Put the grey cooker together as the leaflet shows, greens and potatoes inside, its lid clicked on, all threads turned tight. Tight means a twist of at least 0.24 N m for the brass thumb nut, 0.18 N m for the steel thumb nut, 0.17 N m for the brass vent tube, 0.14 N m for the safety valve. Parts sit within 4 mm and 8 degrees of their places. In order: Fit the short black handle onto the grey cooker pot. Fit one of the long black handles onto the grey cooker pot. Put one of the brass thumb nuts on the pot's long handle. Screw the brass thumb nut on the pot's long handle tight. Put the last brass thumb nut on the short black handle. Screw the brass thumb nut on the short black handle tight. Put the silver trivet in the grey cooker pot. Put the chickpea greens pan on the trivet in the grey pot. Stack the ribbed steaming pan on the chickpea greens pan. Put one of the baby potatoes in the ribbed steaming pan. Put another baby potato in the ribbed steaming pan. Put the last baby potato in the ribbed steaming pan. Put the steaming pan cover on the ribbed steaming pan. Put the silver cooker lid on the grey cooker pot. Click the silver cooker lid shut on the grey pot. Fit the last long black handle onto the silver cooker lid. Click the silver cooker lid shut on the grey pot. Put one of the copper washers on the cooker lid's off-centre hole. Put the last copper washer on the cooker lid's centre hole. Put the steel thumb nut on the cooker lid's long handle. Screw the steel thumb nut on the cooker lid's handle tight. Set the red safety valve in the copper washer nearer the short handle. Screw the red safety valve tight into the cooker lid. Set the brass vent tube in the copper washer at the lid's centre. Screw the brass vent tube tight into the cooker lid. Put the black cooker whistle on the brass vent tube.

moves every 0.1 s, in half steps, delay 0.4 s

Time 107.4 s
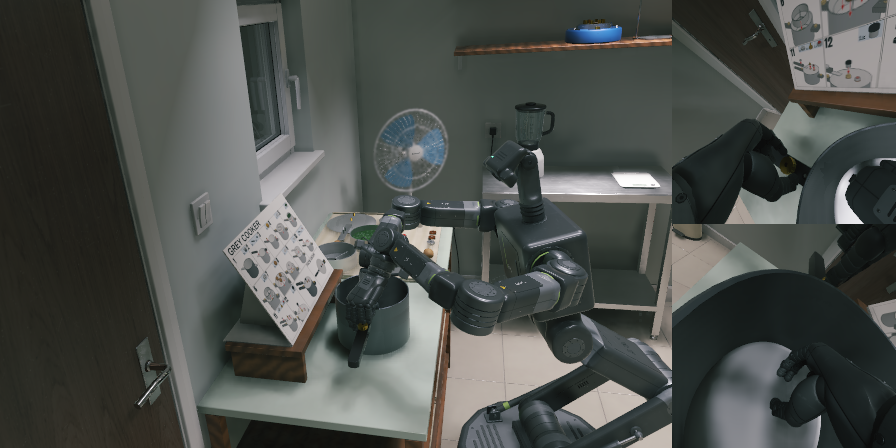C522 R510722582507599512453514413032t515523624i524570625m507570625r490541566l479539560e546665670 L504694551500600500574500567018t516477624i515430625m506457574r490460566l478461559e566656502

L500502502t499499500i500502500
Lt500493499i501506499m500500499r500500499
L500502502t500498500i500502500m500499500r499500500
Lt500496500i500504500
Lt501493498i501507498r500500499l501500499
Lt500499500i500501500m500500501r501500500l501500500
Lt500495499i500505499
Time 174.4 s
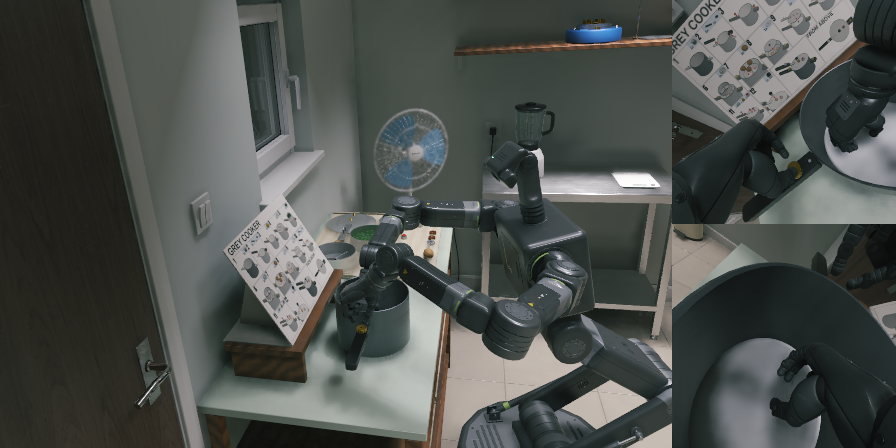C522 R510723581507599512453514413032t515523624i524571625m507569625r490541566l479539560e546666670 L503689549500600501595500470015t517473624i516432625m506456570r490460564l479461558e580661487

L498498502498434500500m500500502
L500498502498436500500
L500498502498438500500
L498500502500448500500
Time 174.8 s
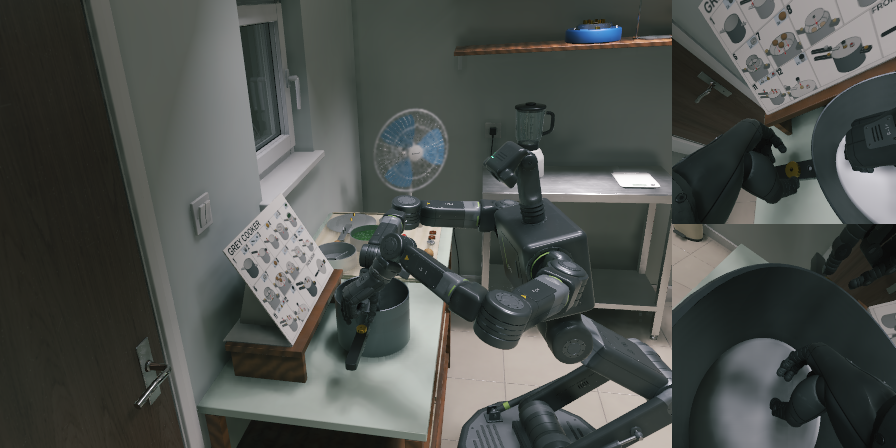C522 R510722581507599512453514413033t515523624i524571626m507571626r490541566l479539560e546666670 L503689549500600501599500515025t515481625i515425625m506457573r490460566l478461560e576657491

L498500502500464498500e482490526
L500500500500478498500
Ri501507501
hold
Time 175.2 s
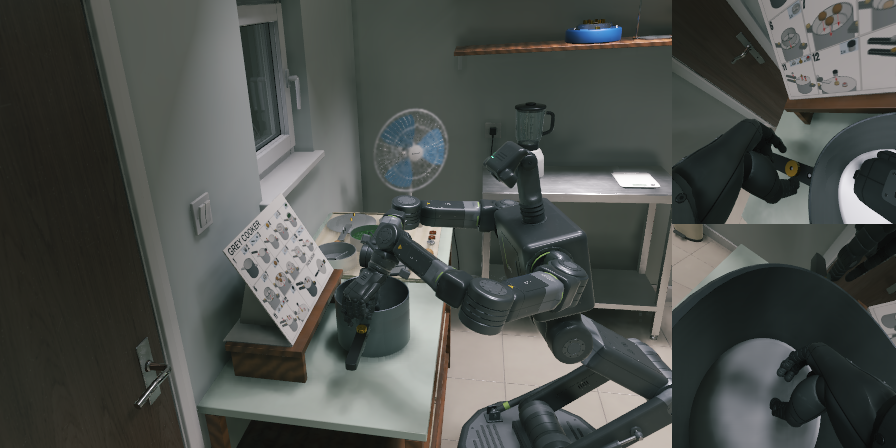C522 R510722581507599512453514413033t515523624i524571626m506571625r490541566l479539560e546666670 L503689549499600500582501557025t515481625i515425625m506457574r490460566l478461560e570653499

hold
Rm501500500
Ri500506502
hold
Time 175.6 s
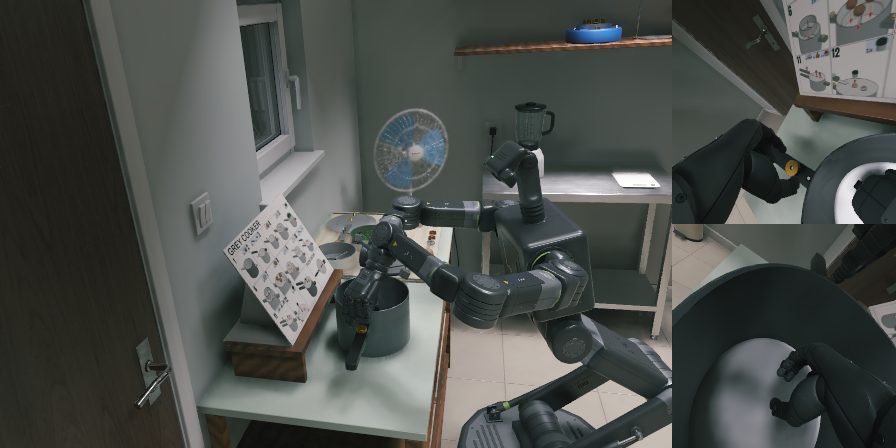C522 R510722581507599512453514413033t515523624i524571625m506570625r490541566l479539560e546666670 L503689549500600500574500567025t515481625i515425625m506457574r490460566l478461560e567652502

hold
hold
Ri500506502
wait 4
Ri500506502 L499500504
hold
hold
hold
L500502502t500499500i500502500
L502504500t501490498i501509498m500500499r500500499l500500499
Ri501506501 L503508496t500497500i500502500m500499500r500500501l501500500
L503508496t500494499i500505499m500499500r499500500
L502508498t501484496i502516496m500500498r500499498l500500498
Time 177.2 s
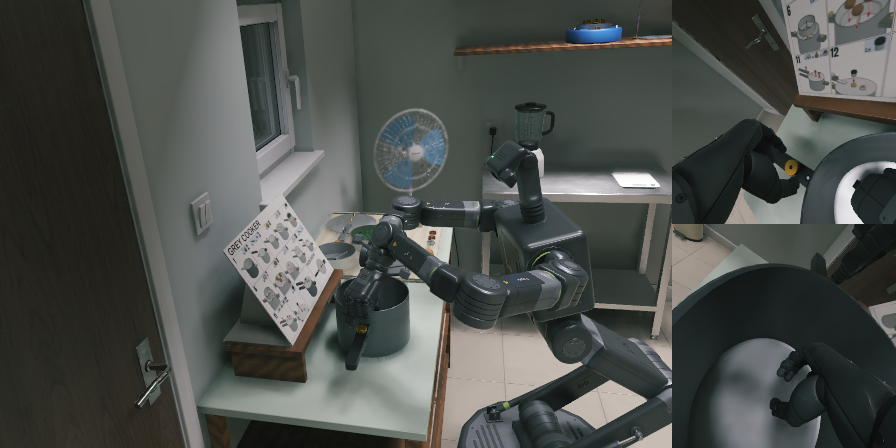C522 R510722581507599512453514413032t515523624i524570626m507570625r490541566l479539560e546666670 L503689549500600500574500567025t515481625i515425625m506457574r490460566l478461560e567652502

L500508500t500498500i500503500m500500501r499500500l500501500
Ri500505502 L500510502t499506501i499495501r500500501
L500510502l500500501
Rm499500500 L500510502i499495501
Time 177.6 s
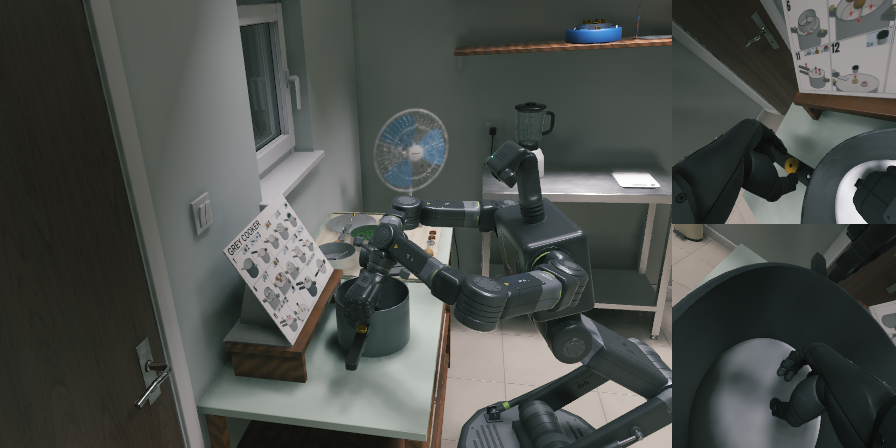C522 R510722581507599512453514413032t515523624i524571625m507570625r490541566l479539560e546666670 L504691548500600500574500567016t515474624i515431625m506456574r490460566l479461559e568653501

L500510502
L499508504
hold
hold
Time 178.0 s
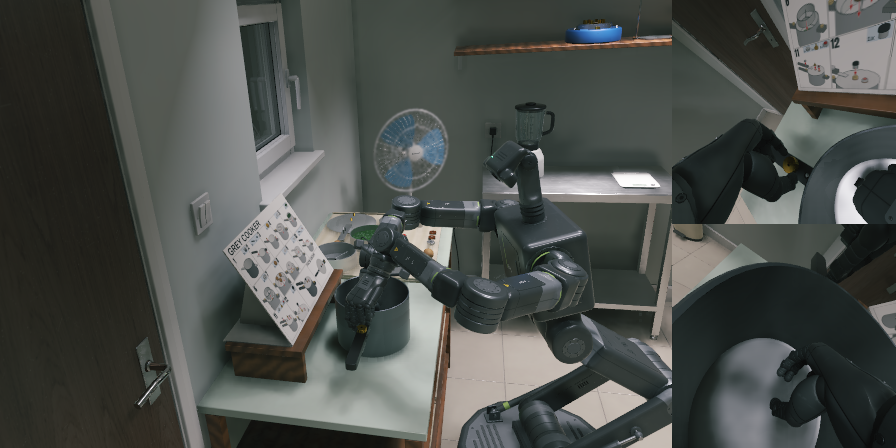C522 R510722581507599512453514413032t515523624i524571625m507570625r490541566l479539560e546666670 L504693548500600500574500567018t515476624i515431625m506456575r490460566l479461559e568654501

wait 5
Ri500505502
hold
hold
L498502500t500495500i500505500
hold
Li500505500
L500500502t500497500i500505500
Lt500497500i500505500
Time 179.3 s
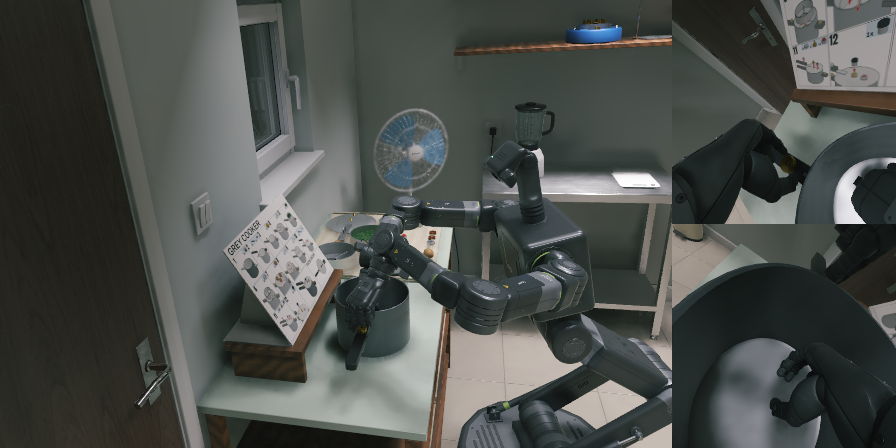C522 R510722581507599512453514413032t515523624i524570625m506570625r490541566l479539560e546666670 L504694548500600500574500567019t514477624i515429625m506456575r490460566l478461559e568655501

Lt500501500i500502499
Lt501488497i502513496m500500498r500500499l501500499
Lt503475491i505525489m500500497r500500497l501500497
Lt504467486i506533484m500500497
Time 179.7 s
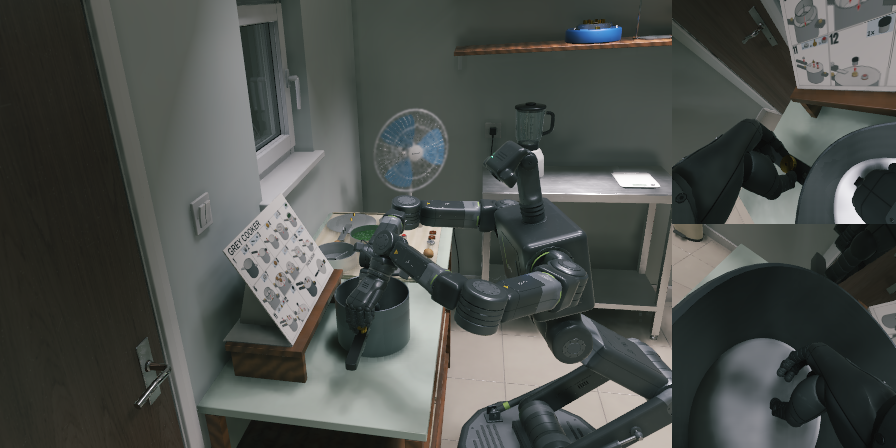C522 R510722581507599512453514413032t515523624i524570625m506570625r490541566l479539560e546666670 L504694548500600500574500567012t515472624i515435626m506456575r490460566l478461559e568655501

Lm500500497r500500497l501500497
L497498504500506500500m500500497r500500497l501500498
L497498504500512500500m500500497l500500498
L500498502500512500500m500500497r500500497l500500498
L500500502500512500500
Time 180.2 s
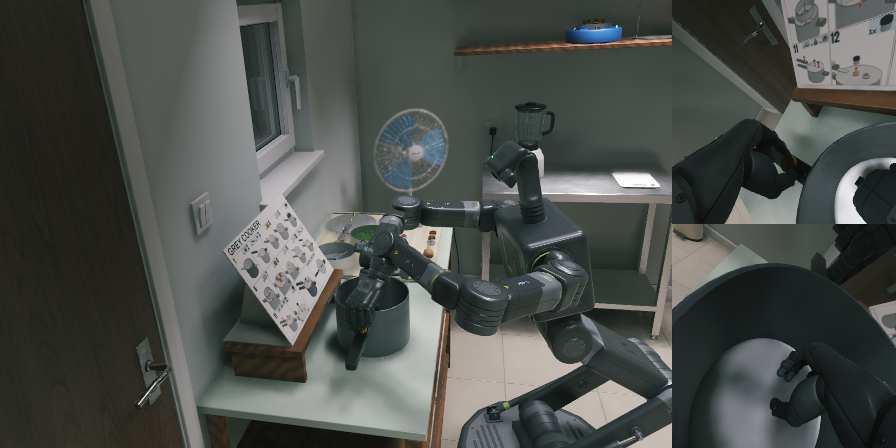C522 R510722581507599512453514413032t515523624i524570625m506570625r490541566l479539560e546666670 L504695548500600500574500567009t515470624i518437625m506456572r490460563l479461557e568655501

L499500504500510500500m500500497r500499497l500499498
L497498504500510500500
L497498504500510500500m500500497r500499498l500499498
L499498504500510500500
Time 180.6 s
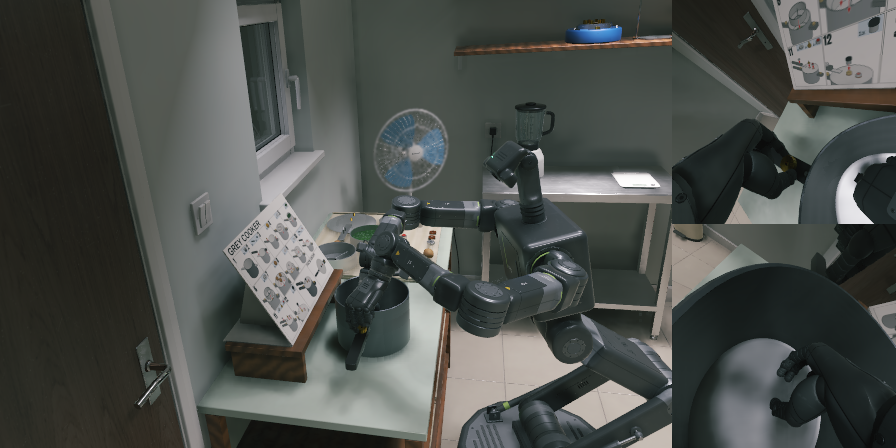C522 R510722581507599512453514413032t515523624i524570625m506570625r490541566l479539560e546666670 L504694548500600500578500562009t516470624i516437625m506456568r490460560l479461554e569655500

L499500504500510500500e507496493
L497500504500512500500m500499498r499499499l500499499
L497498504500512500500
L497498504500510500500
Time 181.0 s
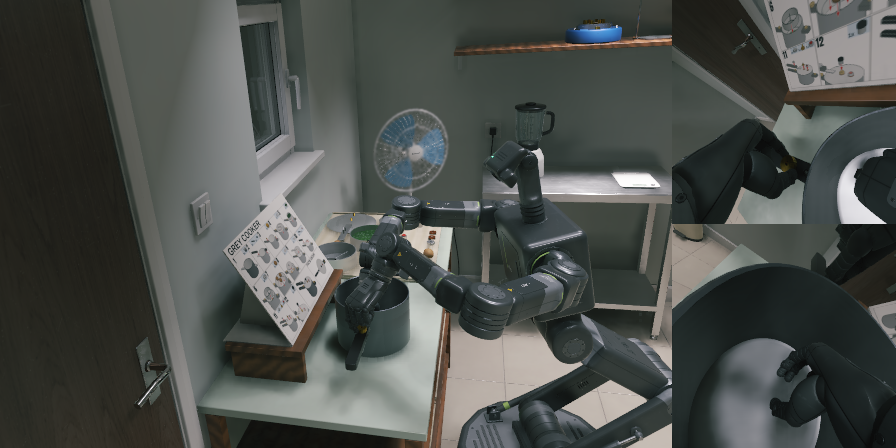C522 R510722581507599512453514413032t515523624i524570625m506570625r490541566l479539560e546666670 L504694548500600500582500557009t517470624i516437625m507456565r490459557l478459552e570656498

L497500504500510500500t500468486r500498499
L497500504500510500500
L497498504500510500500
Ri501505502 L497498504500510500500
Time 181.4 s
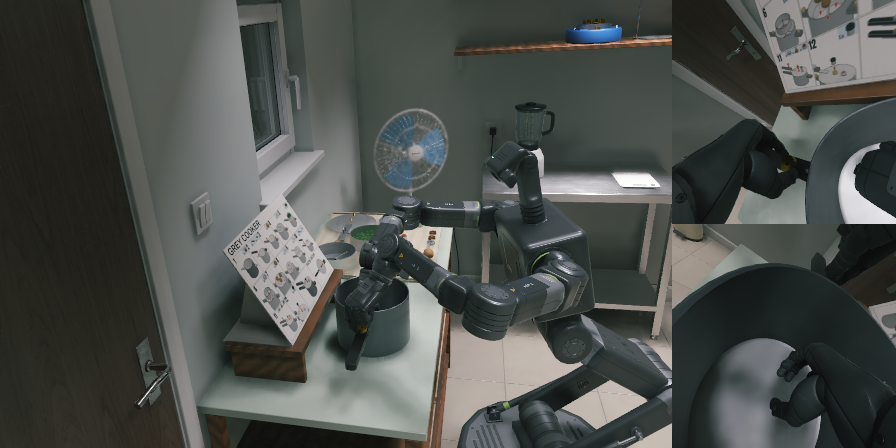C522 R510722581507599512453514413032t515523624i524570625m506570625r490541566l479539560e546666670 L504694548500600500586500551009t518470624i516437625m507455562r490458556l478458551e571655497

L497500504500510500500
L499500504500510500500t498468486
L500500502500508500500t498472488i505529487
L500500500500510500500t499471487i505530486
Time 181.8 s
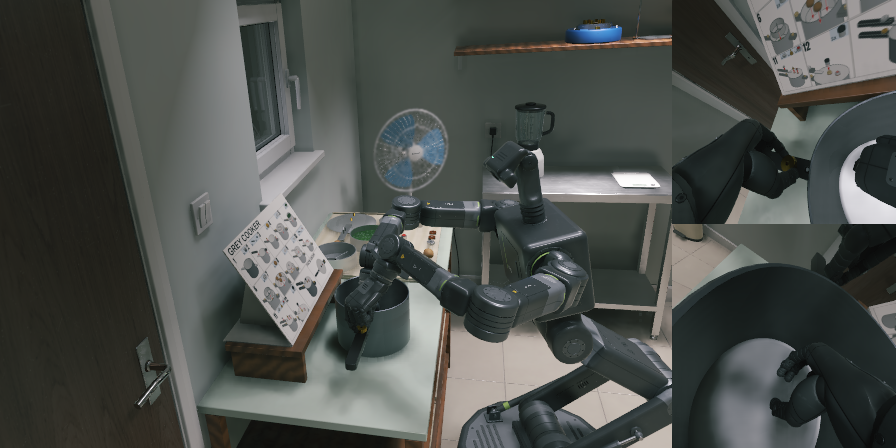C522 R510722581507599512453514413032t515523624i524570625m506570625r490541566l479539560e546666670 L504694548500600500589500545009t519470624i516437625m507455562r490457556l478458551e572656496

Ri500505501 L500500500500514500500t500469487i506531485
L500500498500518500500
L500500498500522500500t499469487
L500500498500522500500
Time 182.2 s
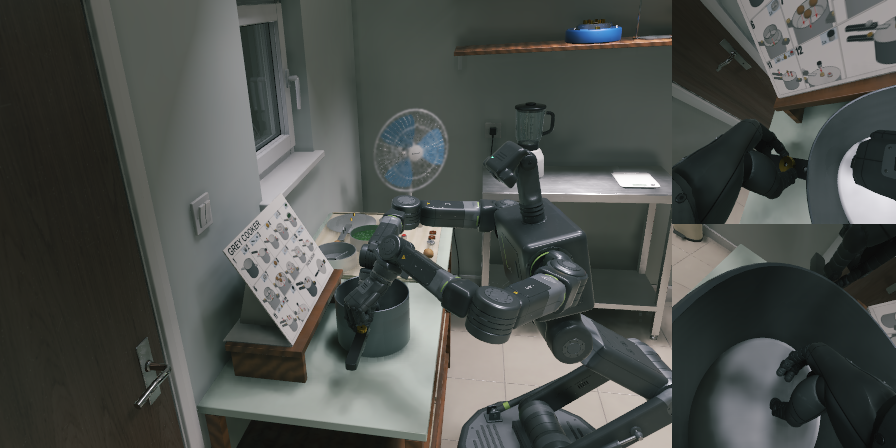C522 R510722581507599512453514413032t515523624i524571626m506570625r490541566l479539560e546666670 L504694549500600500592500539009t517469624i515438625m507455562r490457556l478458551e573656495

L500500500500522500500
Ri500504502 L498500500500522500500
L498500500500518500500t495470486i506532484
Ri499504502 L500500498500512498500
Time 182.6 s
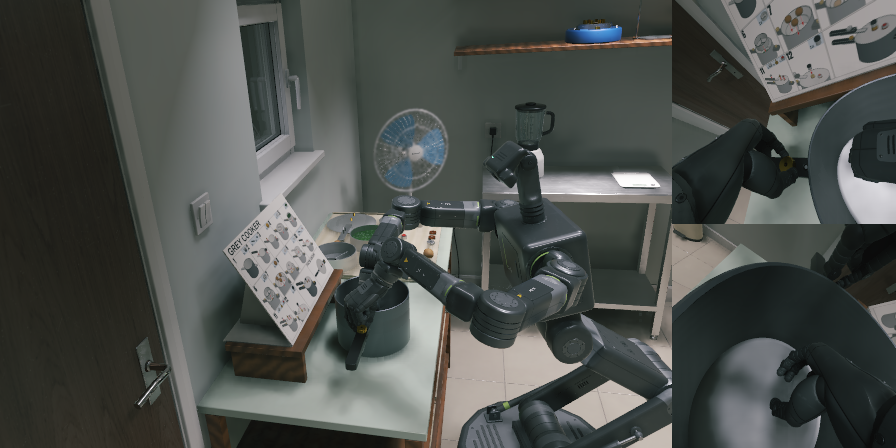C522 R510722581507599512453514413032t515523624i524571625m506570625r490541566l479539560e546666670 L504694548500600500596500527008t519469624i515438625m507455562r490457556l478458551e574658493

L500500498498508498500
L498500498498508500500
L498500498500508500500t493470486e507498495
Ri500504501 L499498492500508500500e509496493
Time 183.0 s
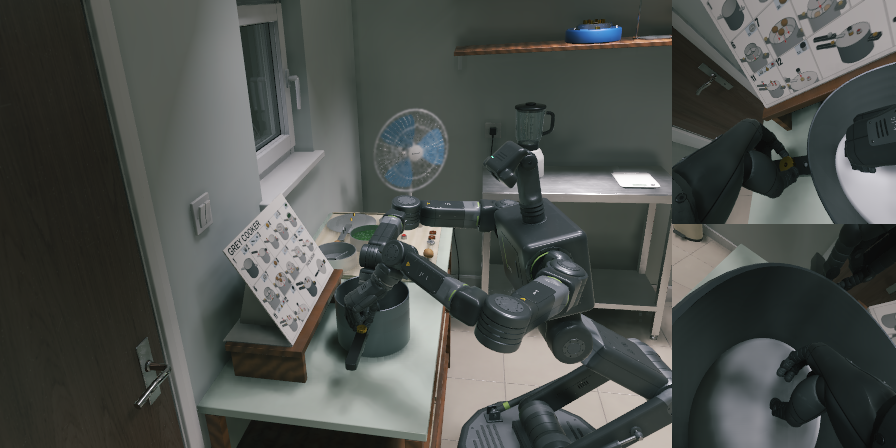C522 R510722581507599512453514413032t515523624i524570625m506570625r490541566l479539560e546666670 L504694548499600500599501514008t520469624i515438625m507455562r490457556l478458551e576659490

L499498490500512500500t496471487i504529486
Ri500503501 L499500490498516500500
L499500490498520500500
L497500490498520500500
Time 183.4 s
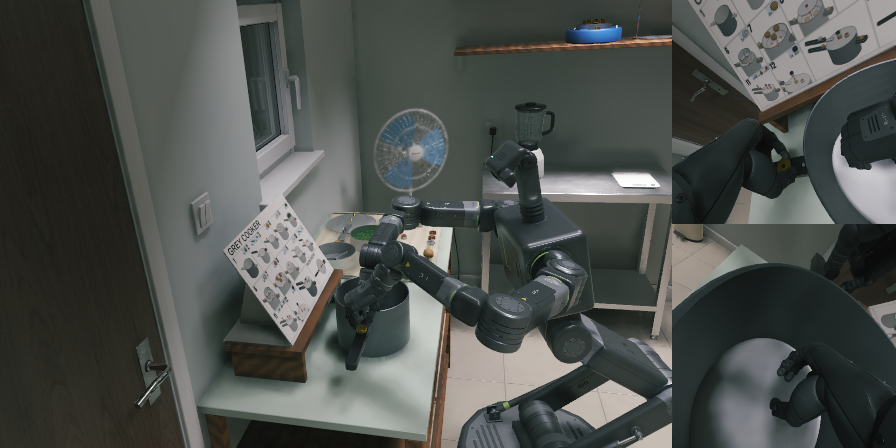C522 R510722582507599512453514413033t515523624i524571626m506570625r490541566l479539560e546666670 L504695550500600501600500508005t517468623i517440624m507455562r490457556l478458551e577659490

Ri500502501 L496500483498514500500t501474488
L496498481500510500500t502472487i504525486
Ri499500501 L497498479500506498500
L497500479498504498500t499482492i504522488
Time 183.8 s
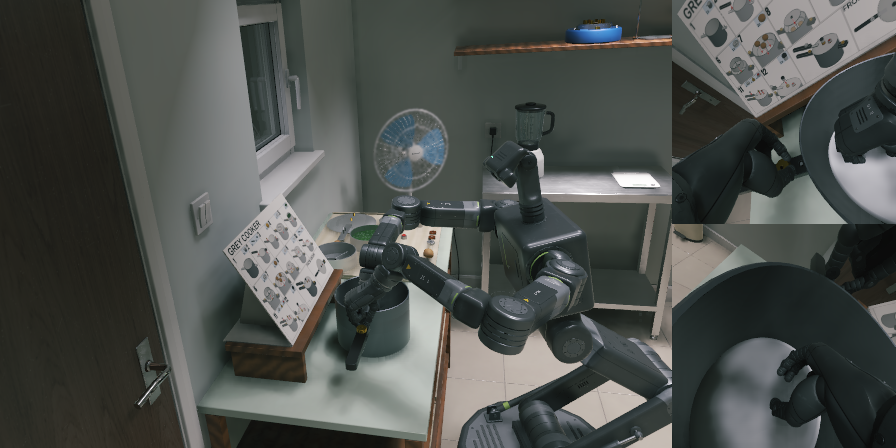C522 R510722582507599511453513413033t515523624i524572625m506570625r490541566l479539560e546666670 L504695551499600500600501495000t518464622i518445623m507455562r490457556l478458551e578660489

Ri499499501 L495502479498504500500t499482492i504524487
Ri499498501 L495502479498506500500t494509506i498496503m500502512r500503510l501503509
L495502479498510500500t494507505i499498502
Ri499497501 L494504481498514500500t494506504i499495501
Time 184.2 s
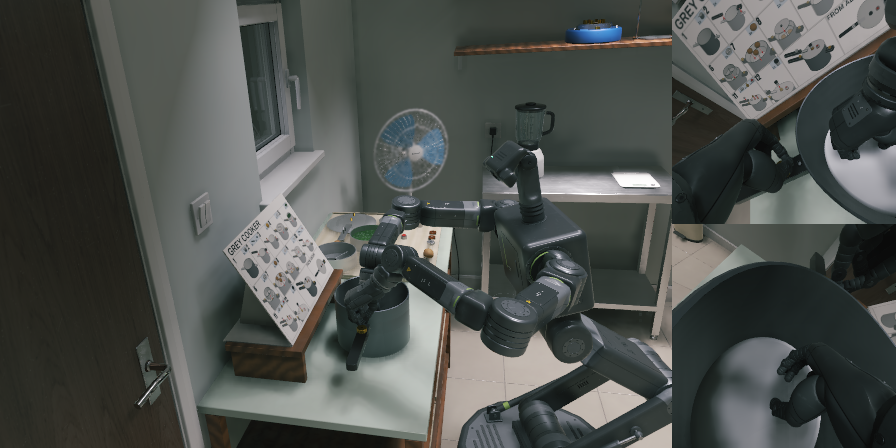C522 R510722582507599511453513413034t515523624i524573625m506570625r490541566l479539560e546666670 L504694551500600501599500487000t521453619i518449622m507455562r490457556l478458551e579660488

L496508481498518500500t494503503r500500503
Ri499497501 L498508482498520498500t494495498i502512496m500499499r500500499l500499499
Ri499497501 L498510486498520498500t494484491i504527488m500500497r500500497l501500498
L496510487498520498500t495476485i506536481m500500497l501500497
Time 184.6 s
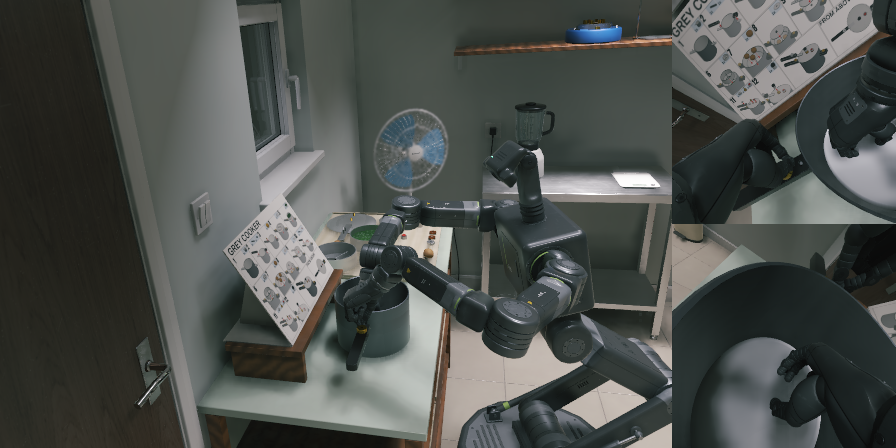C522 R510722582507599511453513413033t515523624i524573625m506570625r490541566l479539560e546666670 L504693551499600501598501479000t522454622i517447625m507457573r490460565l479461559e580661487

Ri499497501 L498508488498520498500t495478487m500500497r500500497l501500497
L500506488498520498500i506533481m500500497r500500497
Lm500500497l500500498
L504506488498504500500m500500497r500500497l500500498
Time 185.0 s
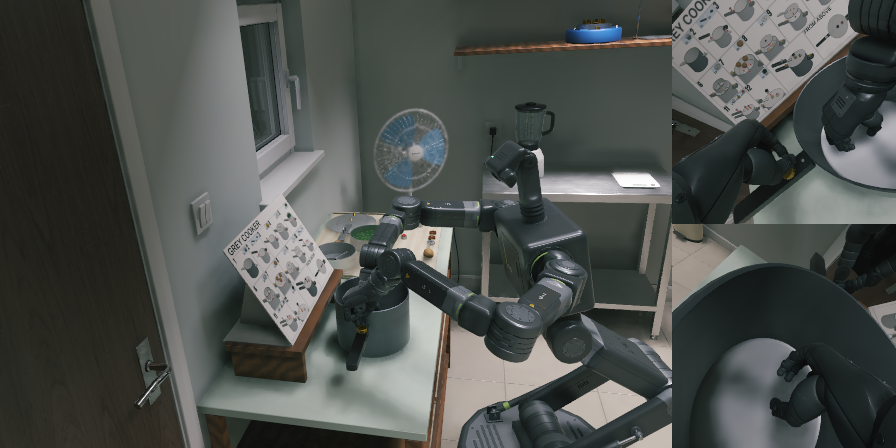C522 R510722581507599511453513413032t515523624i524571626m506570625r490541566l479539560e546666669 L504693550499600501594501465000t525450620i517445626m507457572r490460564l479461558e581662486

Lm500500497l500499498
Lm500500497r500499497l500499498
Ri500498500 Lm500500497l500499498
L503496490t496486491i506528484m500500499r500500499l500500499e504490499
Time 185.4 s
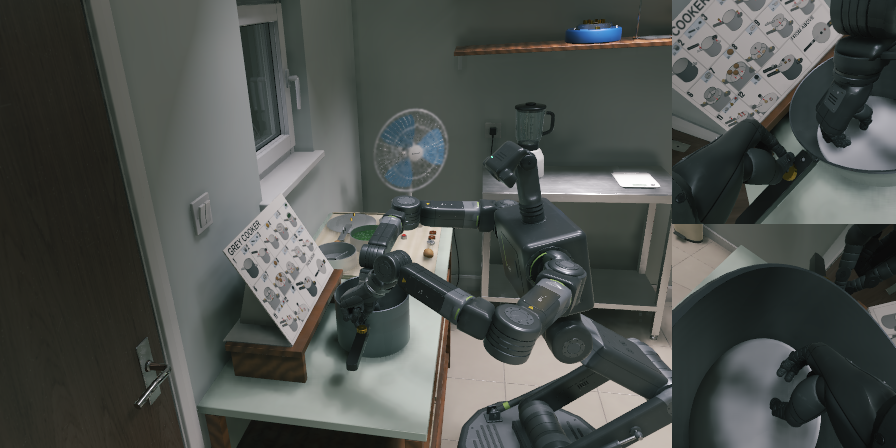C522 R510722581507599511453513413032t515523624i524570626m506570625r490541566l479539560e546666669 L503694550499600501589501454000t525448620i516446625m507456568r490460561l479461555e581663486

L503478490498496498500t492503499i502510494m500500502r500500502l500500502
L503470490498482498500t490525505i499488500m500500505r500501507l500501503
L503480496498462498500t490531505i498479501m500501505r500500506l500501507
Rm501501500 L499490504498446500500m500502505
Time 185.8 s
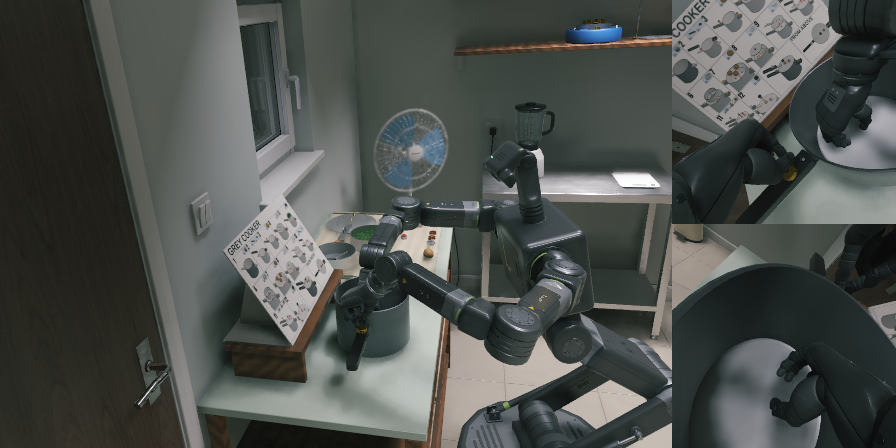C522 R510722581507599511453513413032t515523624i524570626m506570625r490541566l479539560e546666669 L503694550499600501589502454000t525448620i516446625m507456565r490459558l479460552e581663486

L499498506500438500500m500501504r500500502
L499498504500436500500r500500502
Ri499500501 L502498502500436500500m499498502e478474525
Rm500500501 L502498502498434500500
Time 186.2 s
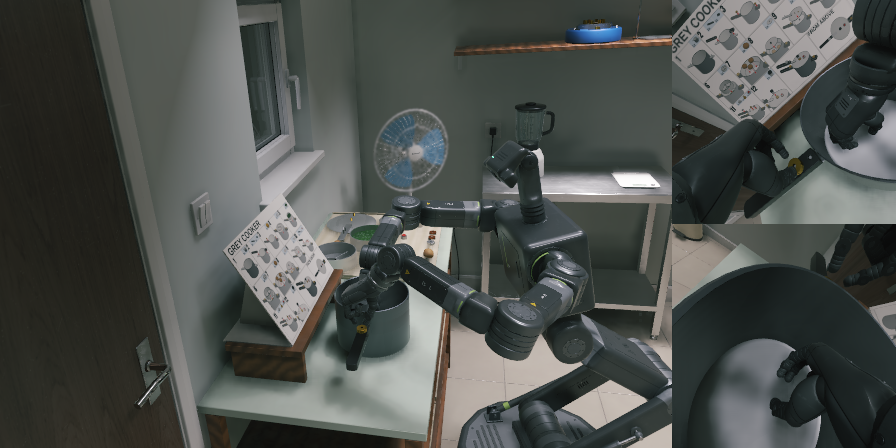C522 R510723581507599512453514413031t515523624i524569625m506570625r490541566l479539560e546666669 L504689547500600500595500470013t516473624i515432625m507457570r490460564l478461557e581660486

L500498502498434500500
L499498504500436500500m500500501
L500498502500440500500
L500498502500450500500
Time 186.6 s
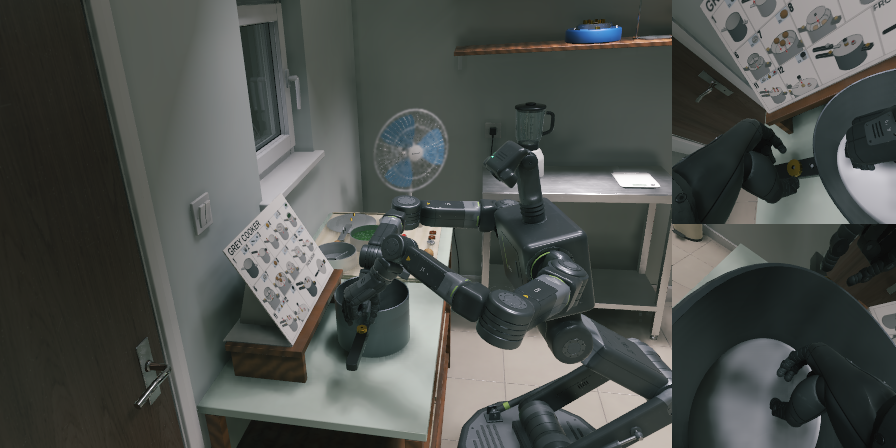C522 R510723581507599512453514413032t515523624i524570625m507570625r490541566l479539560e546666669 L504689548500600500599500515025t515481625i515426625m506457573r490460566l478461560e578656490

L500498502500462498500e482484528
L499500504498478498500
Ri500500502 L500498502498490500500
Rm499501501
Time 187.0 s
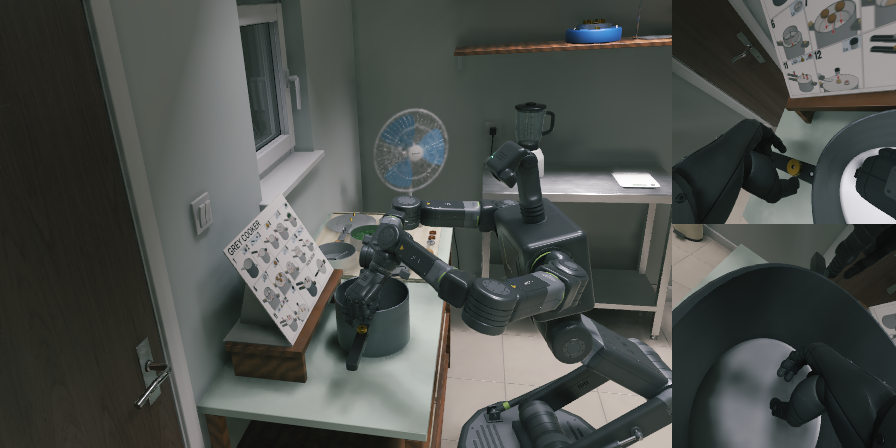C522 R510723581507599512453514413032t515523624i523570625m507570625r490541566l479539560e546666669 L504689548499600500583500556025t515481625i515426625m506457574r490460566l478461560e571653497

L500500502
Ri500500501
hold
hold
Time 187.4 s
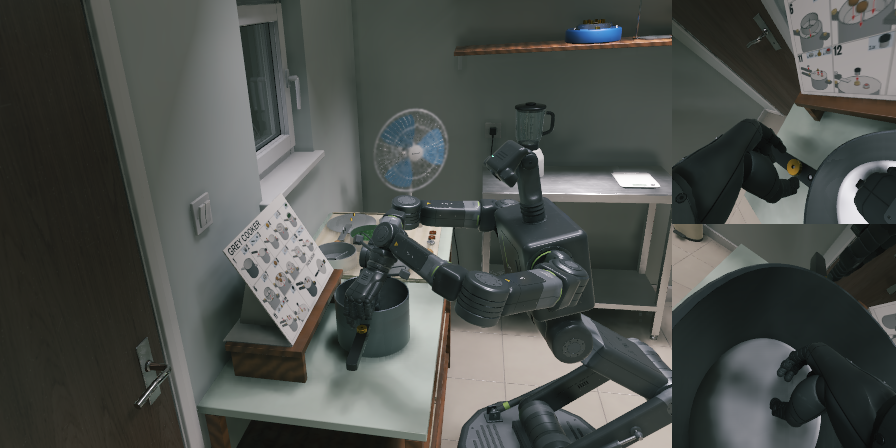C522 R510722581507599512453514413032t515523624i523570626m507570625r490541566l479539560e546665669 L504689548500600500574500568025t515481625i515426625m506457574r490460566l478461560e568650502

Rm500501500
hold
Ri500501500
Rm501500500
hold
Rm501500500
Lt500496500i500503500
L500502502t501494499i501504499
L500506500t501483496i502515497m500500498r500500498l501500498
L500510500t500498499i500502500m500499500r500500501l501500500
L500510500t501490498i501510499m500500498r500500499l500500499
L500510502t499508502i499495502m500500501r500500501l500500501
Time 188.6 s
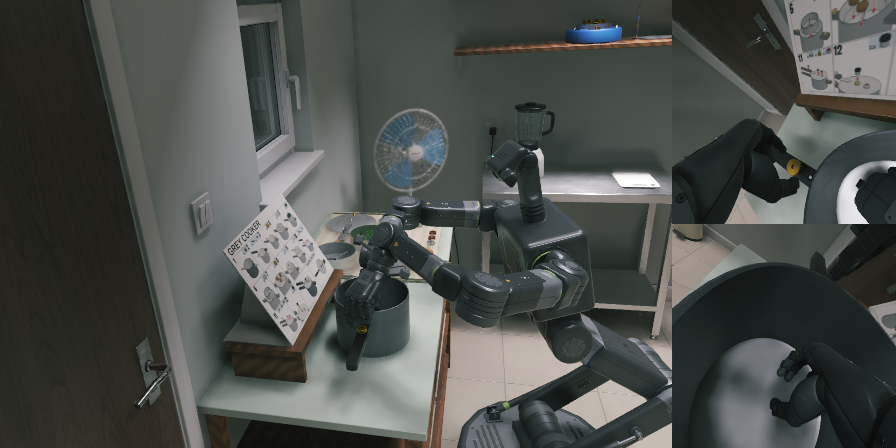C522 R510723581507599512453514413032t515523624i524570625m507570625r490541566l479539560e546665669 L504689548500600500574500567024t515480625i515426625m506457574r490460566l478461560e568650502

Rm500501500 L500510502i499496501
L500510502
Rm499501501 L500508502
L502508502
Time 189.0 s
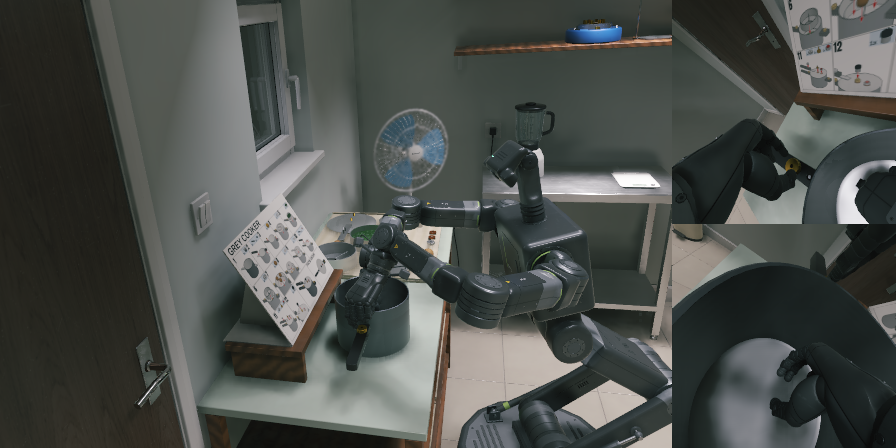C522 R510723581507599512453514413032t515523624i524570625m507570625r490541566l479539560e546665669 L504691548500600500574500567011t516471623i516434625m506456573r490460565l479461559e568651501

L500508502
Ri499500502
hold
hold
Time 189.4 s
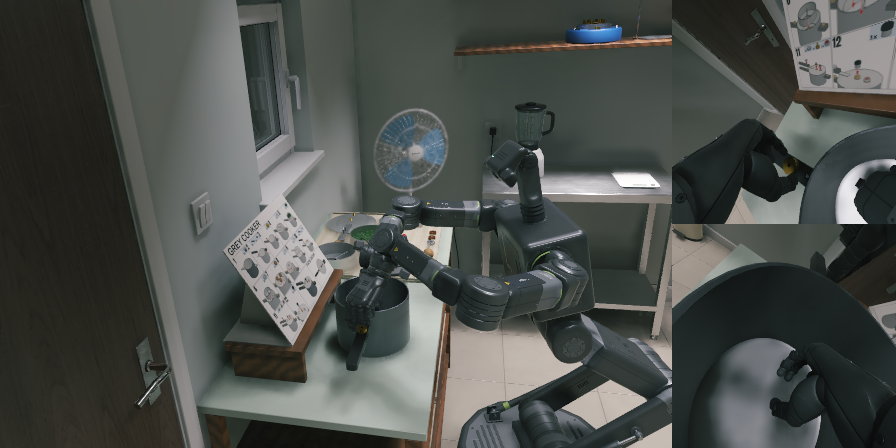C522 R510723581507599512453514413032t515523624i524570625m507570625r490541566l479539560e546665669 L504693548500600500574500568019t515477624i515430626m506457574r490460566l479461560e568652501

hold
Rm501501500
hold
Ri500501501
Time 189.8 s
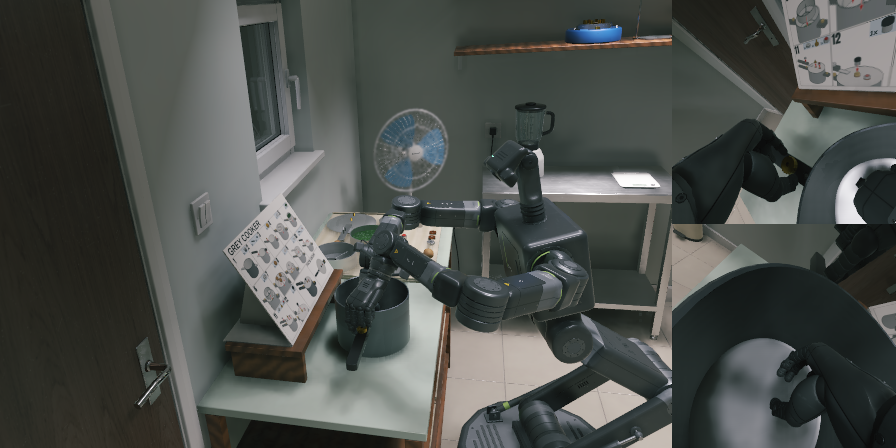C522 R510722581507599512453514413032t515523624i523570626m506570626r490541566l479539560e546665669 L504694548500600500574500568019t515477624i515430626m506457574r490460566l479461560e568653501

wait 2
L501502504t501494500i500506500
hold
Ri500501500 Lt500494500i500506500
Rm499500500 Lt500495500i500506500
Lt500499499i500503499
Lt501487496i502515495m500500499r500500499l500500499
Lt503474490i505526489m500500497r500500497l500500497
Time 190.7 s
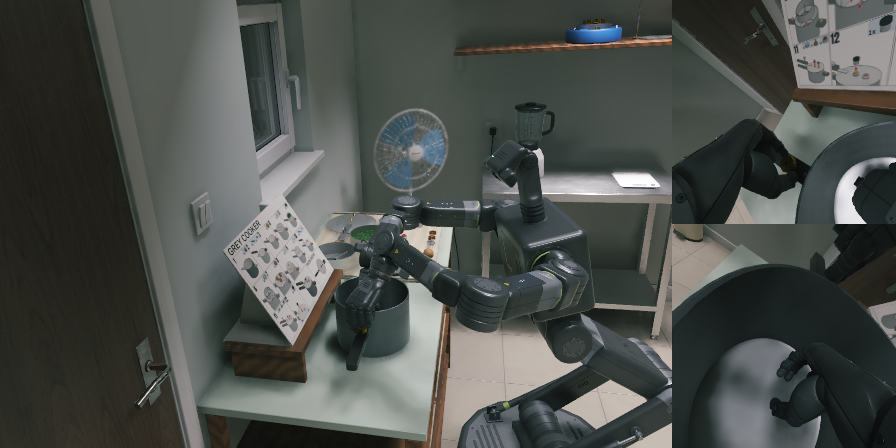C522 R510722581507599512453514413032t515523624i524570626m507571626r490541566l479539560e546665669 L504694548500600500574500567012t515472625i515434626m506457574r490460566l479461560e568653501

L499500504500502500500t504466485i507533484l501500497
Rm500500501 L499500504500506500500m500500497r500500497
L499498504500512500500i502533484m500500497r500500497l501499497
Ri500501502m501501501 L500498502500520500500i506533484m500500497
L500498502500526500500m500500497r500500497l500500498
L500498502500530500500m500500497r500500497l500500498
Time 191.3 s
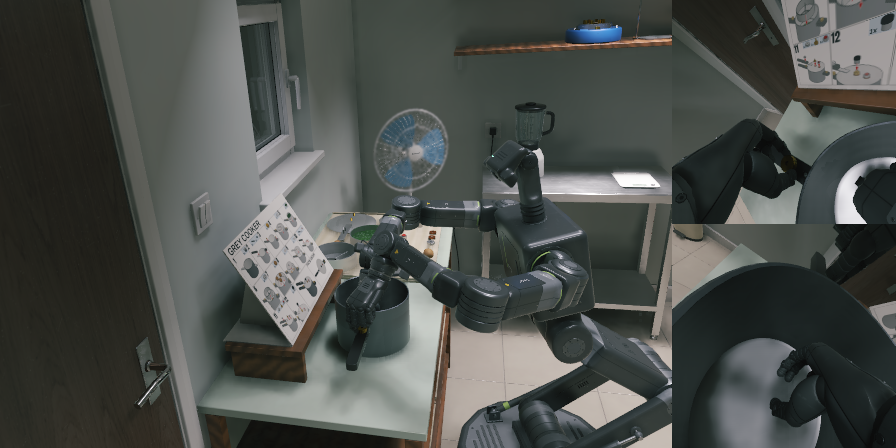C522 R510723581507599512453514413032t515523624i524570625m506570625r490541566l479539560e546665669 L504694548500600500574500567008t516470624i519437626m506457572r490460563l479461557e568653501

L499500504500530500500
L499500504500528500500t501468486m500500497r499499498l500499498
L497498504500526500500
L497498504500524500500
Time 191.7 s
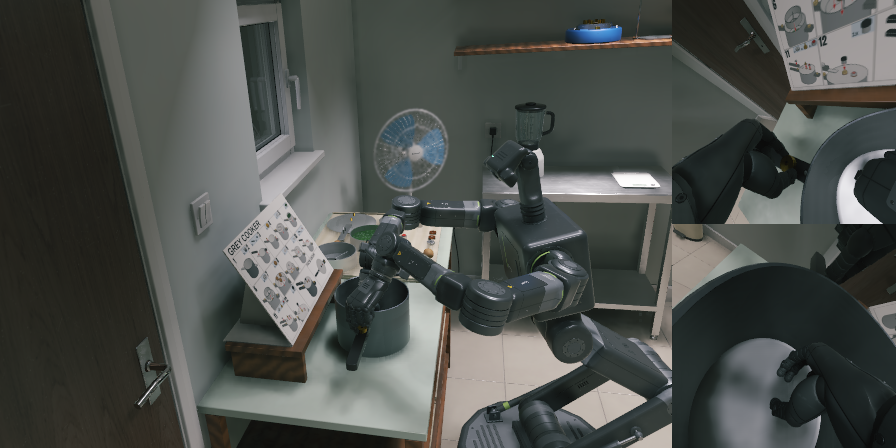C522 R510722581507599512453514413032t515523624i524570625m506570625r490541566l479539560e546665669 L504694548500600500582500558008t517469624i515437625m506456568r491460560l479460554e570654498

L500500500500522500500t499468486m500499498r500499499l500499499
L500500500500522500500t498471488i505529486
L500500500500522500500t498470487i506531485m500499499r500499499l500499499
L500500500500522498500t498468486i506532484r500498499
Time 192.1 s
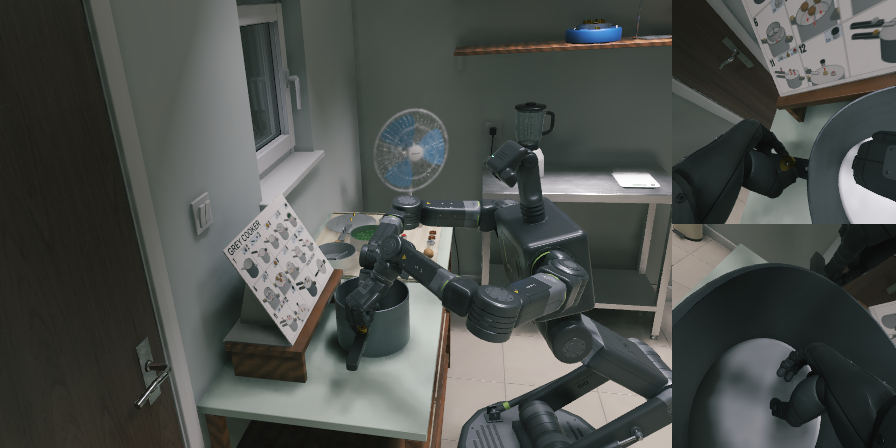C522 R510722581507599512453514413032t515523624i524570625m507570625r490541566l479539560e546665669 L504694548500600500592500540007t519469624i516437625m506456565r490459557l479460552e573656495

Rm499501500 L500500500500522498500e516500484
L500498498500516500500t497469486
L500498500500512500500
Rm500501500 L500500500500508500500
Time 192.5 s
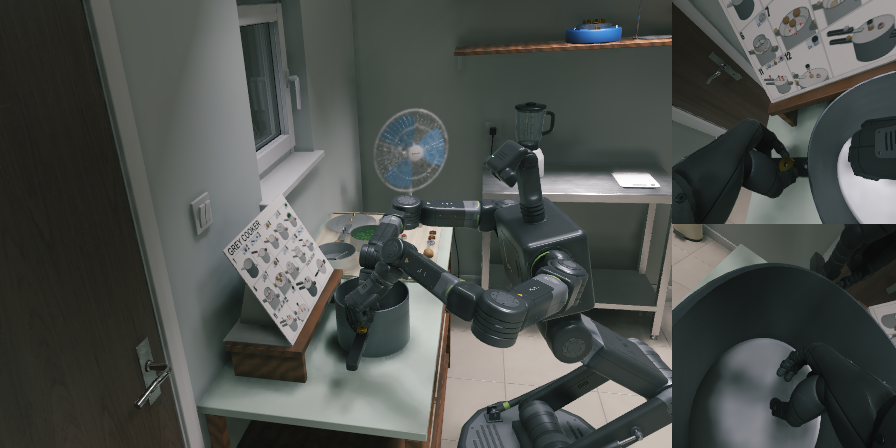C522 R510722581507599512453514413032t515523624i524570626m507570626r490541566l479539560e546665669 L504694548499600500597501525008t519469624i516438625m506455563r490458556l478458551e575657492

L500500500500508500500t494469486i506533484
L501500494500506500500
L501498492500506498500
Rm500499500 L499498492498512498500
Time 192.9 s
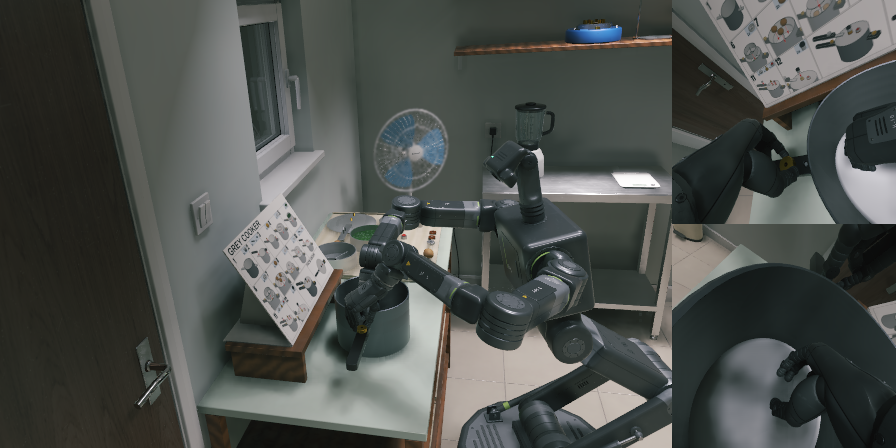C522 R510722581507599512453514413032t515523624i524570626m506571625r490541566l479539560e546666669 L504694548500600500599500513007t521468624i515438625m506455563r490457556l478458551e577657490

L499500492498518500500
L499500490500520500500
L500500484498518500500t500473488i503524487
Ri499498500 L500500484498520500500t500478489i504523487
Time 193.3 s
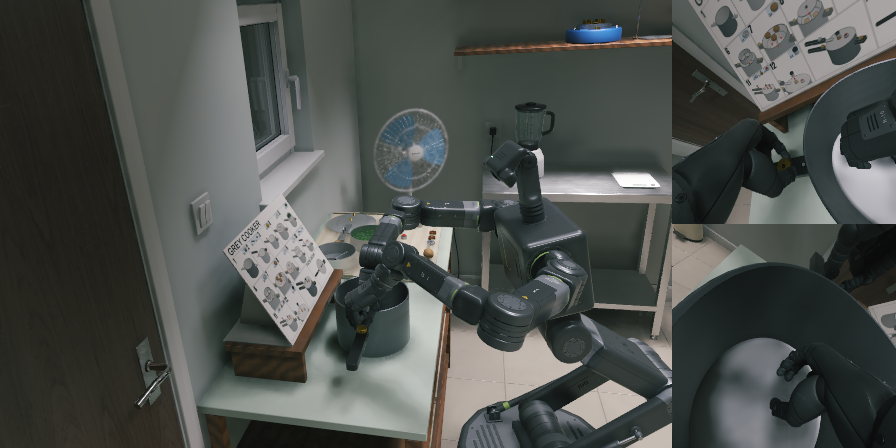C522 R510722581507599511453513413033t515523624i524571626m506571625r490541566l479539560e546666669 L504694549499600501600500507004t519467623i517440625m506455563r490457556l478458551e578658489

Ri498498500 L498500484498520500500t499479490
Ri498497500 L498500484500520498500t494505504i497491503m500501512r500503510l501503509
L498500484498518498500t494504504i498491503
L498500484498518500500t494503503
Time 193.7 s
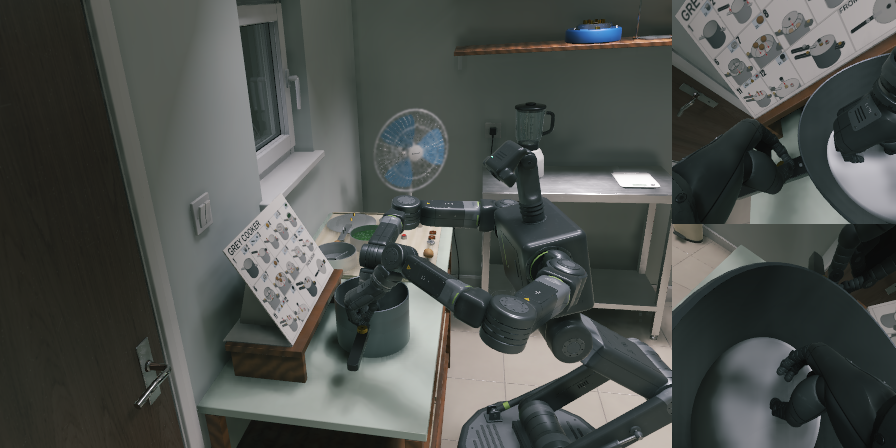C522 R510722582507599511453513413033t515523624i524572626m506570625r490541566l479539560e546666670 L504694550500600501600500493000t520457620i518448622m506455563r490457556l478458551e579659488

L498504488498520500500t492501502
Ri499497501 L498504488500522500500t492495498i502512496m500500499l500500499
Rm501501500 L497504490500520498500t493483491i504525489m500500497r500500497l500500498
Ri500496501 L497504490498520498500t495474484i507534482l501500497
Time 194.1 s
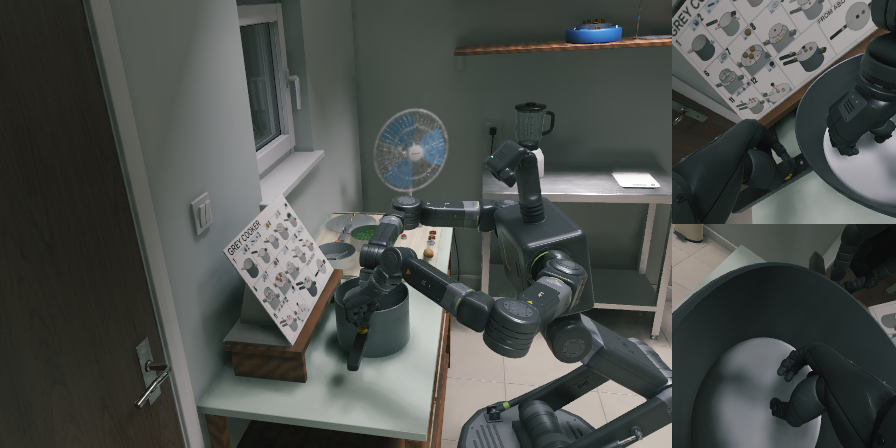C522 R510722581507599511453513413033t515523624i524572625m506570625r490541566l479539560e546666669 L504694550500600500597500478000t523455622i516442625m507457572r490460563l479461558e580660487

L495504489498520500500i504531483m500500497r500500497
L497502492t494479488m500500497r500500497l501499497
Li505529484m500500497e505496497
Lm500500497r500500497l500500498
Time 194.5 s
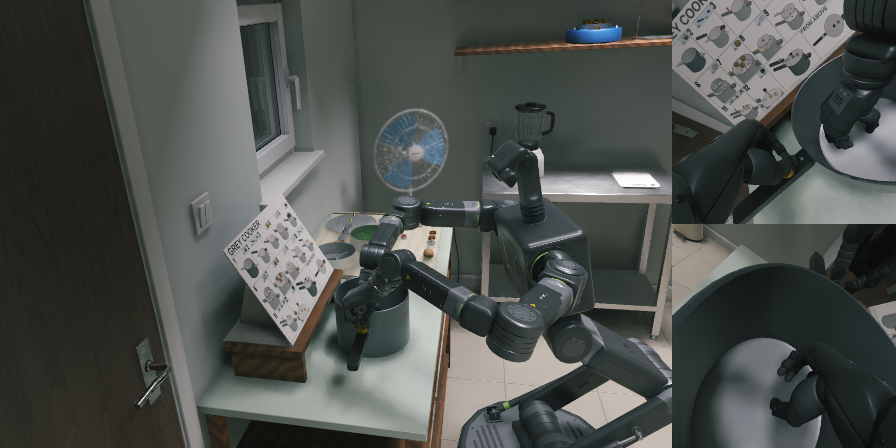C522 R510722581507599511453513413033t515523624i523571625m506570625r490541566l479539560e546666669 L504694549500600501593501463000t526452622i518443625m507456573r490460565l479461559e581662486

Lt490512505i499495501m500500505r500500505l500501505
Rm499500500 Lt491507503i501503499m500500505l500500505
L501498490t491509503i500502499m500501504r500499504l500499503
L503490492498500498500t490519504i500496500m500500501r500500501l500500501
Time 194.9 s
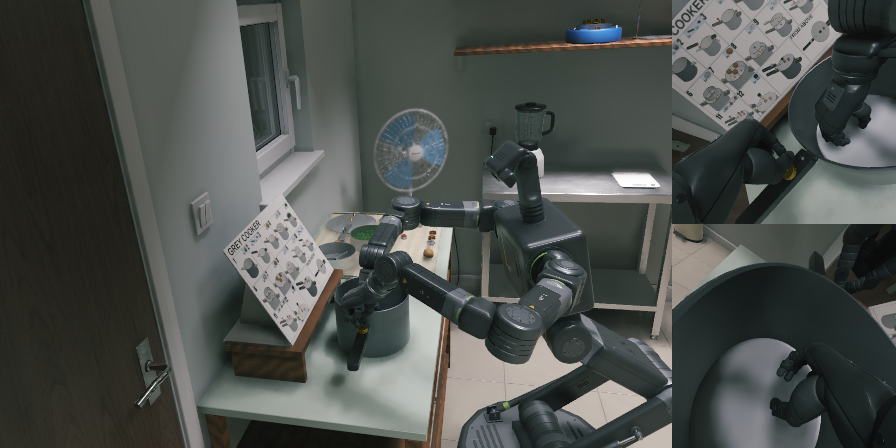C522 R510722581507599511453513413032t515523624i524570625m507571625r490541566l479539560e546666669 L503694549499600501589501454000t525446619i517445624m507456569r490460561l479460555e581662486

Ri499497500 L501482494t490530505i499487501
L501480496t491532505i499485501m500500501r500500501
L500482502t497522502
Ri499499501 Lt499509500i500495500
